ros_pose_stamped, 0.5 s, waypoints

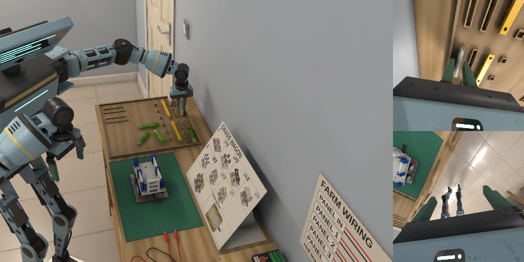R 458 -195 330, 0 0 -100, 0 -100 0, 110. L 426 691 40, 0 0 -100, -74 -67 0, 20. Base. Camera 1216 -944 1220, -32 74 -59, 91 42 5
right_pose: {position: {x: 0.4585, y: -0.1953, z: 0.3300}, orientation: {x: -1.000, y: 0.000, z: -0.001, w: 0.001}}
right_gripper: {position: 0.1100}
left_pose: {position: {x: 0.4258, y: 0.6906, z: 0.0405}, orientation: {x: -0.914, y: 0.405, z: 0.001, w: 0.000}}
left_gripper: {position: 0.0197}
base: {forward: 0.0000, left: 0.0000, turn_left: 0.000}

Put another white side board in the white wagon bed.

right_pose: {position: {x: 0.4583, y: -0.1956, z: 0.3304}, orientation: {x: -1.000, y: 0.000, z: -0.001, w: 0.001}}
left_pose: {position: {x: 0.4265, y: 0.6896, z: 0.0392}, orientation: {x: -0.914, y: 0.405, z: 0.001, w: 0.000}}
left_gripper: {position: 0.0000}
